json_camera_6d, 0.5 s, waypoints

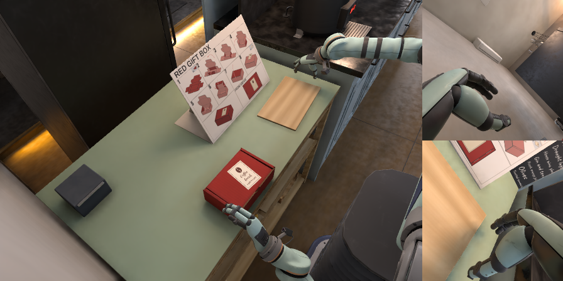R 395 -282 1229, 19 47 86, -81 -43 41, 70, tips 13 -2 105, 18 80 105, 4 80 105. L 49 189 759, -79 -31 53, 23 65 72, 40, tips 12 -13 105, 18 -65 105, 4 -65 105. Base. Camera 853, -7 -62 -78
{"right": {"position": [0.395, -0.282, 1.229], "rotation": [-0.560, 0.772, -0.300, -0.807, -0.426, 0.410], "gripper": 0.070, "thumb": [0.013, -0.002, 0.105], "index": [0.018, 0.080, 0.105], "middle": [0.004, 0.080, 0.105]}, "left": {"position": [0.049, 0.189, 0.759], "rotation": [0.568, -0.692, 0.445, 0.233, 0.654, 0.720], "gripper": 0.040, "thumb": [0.012, -0.013, 0.105], "index": [0.018, -0.065, 0.105], "middle": [0.004, -0.065, 0.105]}, "base": [0.000, 0.000, 0.000]}

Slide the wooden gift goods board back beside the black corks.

{"right": {"position": [0.391, -0.254, 1.246], "rotation": [-0.565, 0.769, -0.298, -0.801, -0.425, 0.422], "gripper": 0.070, "thumb": [0.013, -0.002, 0.105], "index": [0.018, 0.080, 0.105], "middle": [0.004, 0.080, 0.105]}, "left": {"position": [0.049, 0.189, 0.759], "rotation": [0.568, -0.693, 0.444, 0.234, 0.653, 0.720], "gripper": 0.040, "thumb": [0.012, -0.013, 0.105], "index": [0.018, -0.065, 0.105], "middle": [0.003, -0.065, 0.105]}, "base": [0.000, 0.000, 0.000]}
